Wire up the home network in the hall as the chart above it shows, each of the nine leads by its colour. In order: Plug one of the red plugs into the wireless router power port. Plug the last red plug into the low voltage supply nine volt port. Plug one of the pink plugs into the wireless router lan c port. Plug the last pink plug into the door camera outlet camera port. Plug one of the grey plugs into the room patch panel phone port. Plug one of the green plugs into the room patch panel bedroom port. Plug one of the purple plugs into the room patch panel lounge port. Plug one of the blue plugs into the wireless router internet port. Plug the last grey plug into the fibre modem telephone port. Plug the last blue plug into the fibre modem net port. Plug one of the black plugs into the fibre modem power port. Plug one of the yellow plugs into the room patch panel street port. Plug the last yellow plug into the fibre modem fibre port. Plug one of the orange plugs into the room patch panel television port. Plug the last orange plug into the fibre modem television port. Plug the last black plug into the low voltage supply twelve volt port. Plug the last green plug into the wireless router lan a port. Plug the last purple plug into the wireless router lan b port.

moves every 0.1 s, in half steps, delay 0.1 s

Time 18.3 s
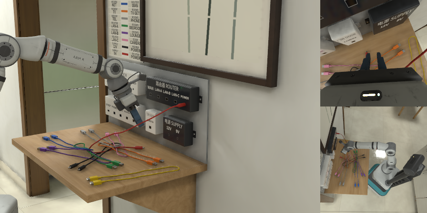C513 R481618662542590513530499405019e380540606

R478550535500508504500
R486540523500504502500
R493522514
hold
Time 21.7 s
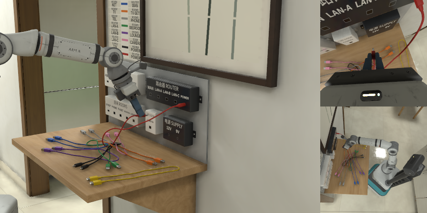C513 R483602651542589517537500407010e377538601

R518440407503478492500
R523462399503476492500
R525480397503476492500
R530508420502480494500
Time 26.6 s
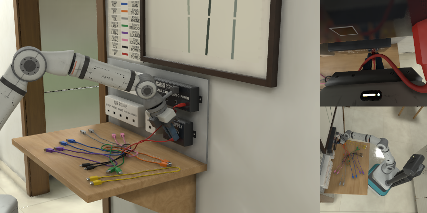C513 R513624646542586530558500419010e402551602

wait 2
R496498496
R498498498
R500498498
R502498500
R504498500
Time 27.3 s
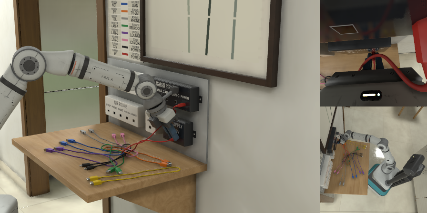C513 R513624646542585530558500419010e402551602

R504498502
R506498502
R508498505
R510498505
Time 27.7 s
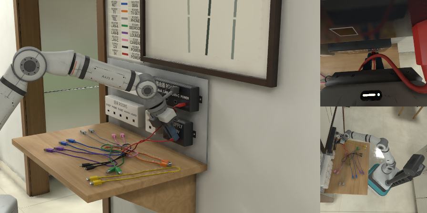C513 R513624646542586530558500419010e402551602

R512498507
hold
R513498509
R515498509
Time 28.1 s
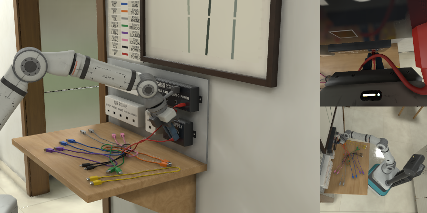C513 R513624646541587529558500419010e403551602

hold
R517500511
R521500513
R523500516
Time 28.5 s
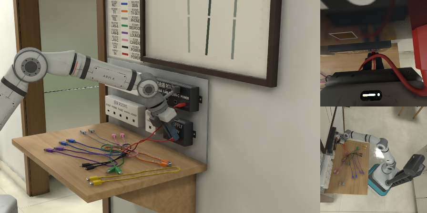C513 R513624646540587529558500419010e403552602

R525500516
R502504500500500500500
hold
hold
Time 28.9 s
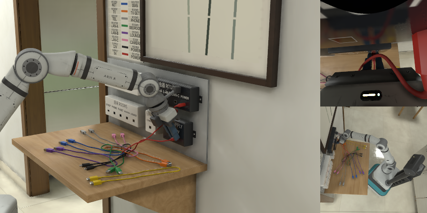C513 R513624647540587529558500419010e403552603

R502504500
hold
hold
R500500500500500500500
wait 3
R500500500500500500510
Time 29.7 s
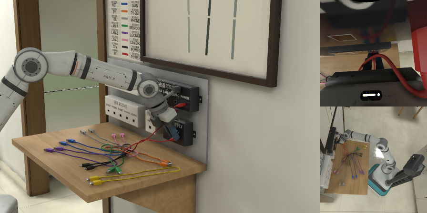C513 R513624647540587529558501419010e403552602

R500500500500500500509
hold
hold
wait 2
R487488487498500502508
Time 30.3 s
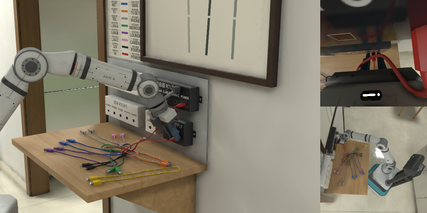C513 R513624647540587530558501419019e403551602

R474478470
R464472445
R461470429
R455450427
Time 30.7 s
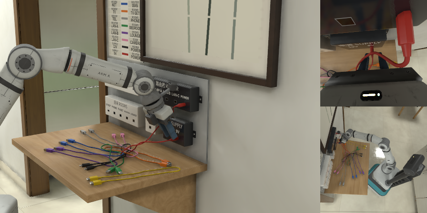C513 R509620641540587529558500419027e398548599

R450426436
R447408452
R448406468498498502500
R445422508500490498500
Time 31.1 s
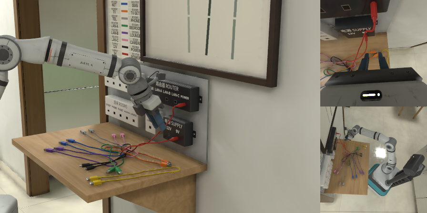C513 R499607628540587529558500419027e385541593

R443448546502482496500
R448486583506472494500
R457514603509466493500
R462540608509464493500
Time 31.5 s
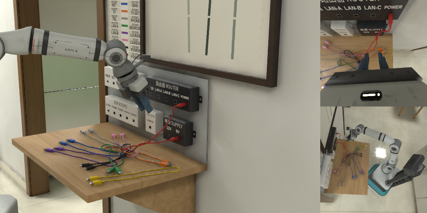C513 R488595635538585535568500426027e375537592

R461548606509466493500
R461552604510466495500
R461552604510466495500
R459548603510464495500
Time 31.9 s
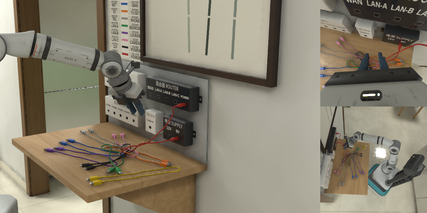C513 R479604657532581549584500445027e375537596

R455546603510464495500
R453544603512464497500
R451544603512464497500
R453542603512464499500
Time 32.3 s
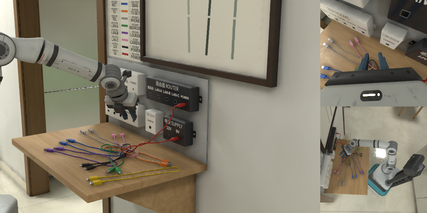C513 R470614679520576562595500468027e380540602

R457540601512466499500
R469538594512468499500
R480536581510474499500
R494532564506482500500
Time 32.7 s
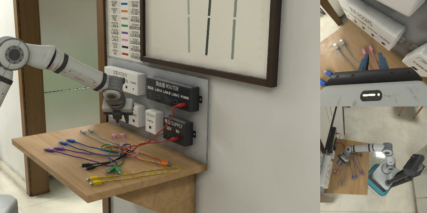C513 R461623699505570571600501492027e387544611

R499526546504490500500
R500516522
hold
R500498500
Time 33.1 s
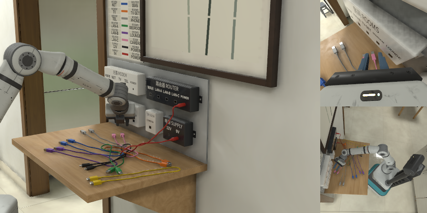C513 R461628709499568573600501501027e392549617

hold
R500502500
R498516504502500500500
R497532510
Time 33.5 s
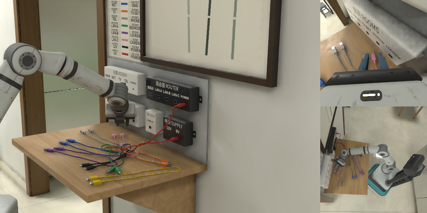C513 R461628709499568573600501501027e392549617

R497544514502498500500
R497542512
R499536508502500500500
R500526506
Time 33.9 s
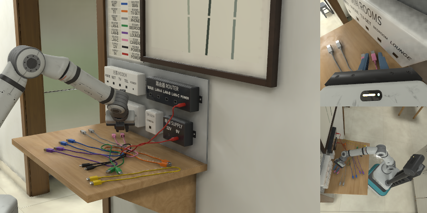C513 R460636712498567574600501502027e395552620

R498514502
hold
hold
hold
